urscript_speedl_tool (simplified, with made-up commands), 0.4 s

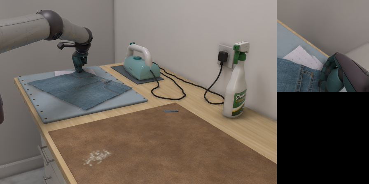R -293 477 1443, 3 100 3, -42 -1 91, 0, tips 17 36 106, 19 52 107, 7 45 65, -10 42 59, -21 41 53. Camera 487, 1 37 93, 100 -1 0

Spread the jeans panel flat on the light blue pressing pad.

speedl(in_tool([0.000, 0.000, 0.000, 0.00, 0.00, 0.00]), a=5)
rq_move(206)
set_thumb([-0.003, -0.024, -0.001])
set_index([-0.003, 0.034, -0.001])
set_middle([-0.001, -0.004, 0.019])
set_ring([0.000, -0.001, 0.011])
set_little([0.001, -0.004, 0.011])
